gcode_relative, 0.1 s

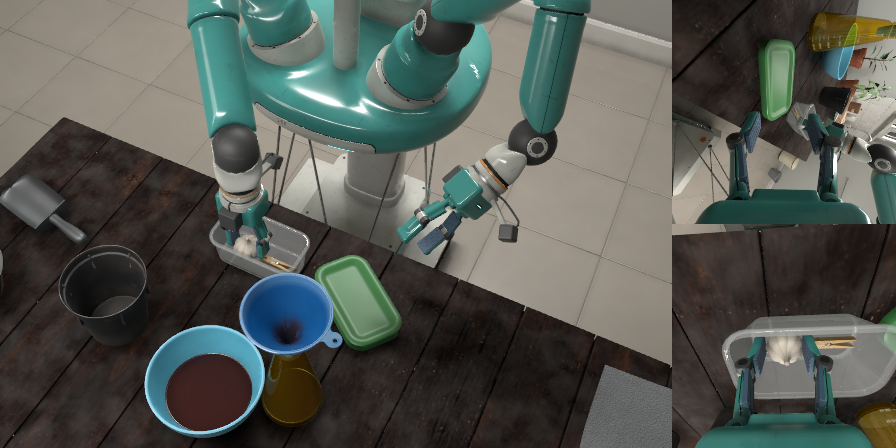R 547 54 28, 0 0 -100, 1 100 0, 46. L 464 324 106, 63 -48 -61, 48 -37 79, 60. Camera 1175 519 1082, -55 -26 -79, -45 89 2

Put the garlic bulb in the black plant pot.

T1 G91 G1 X0.2 Y0.1 Z11.1 A0.0 B0.0 C0.0 S41.6
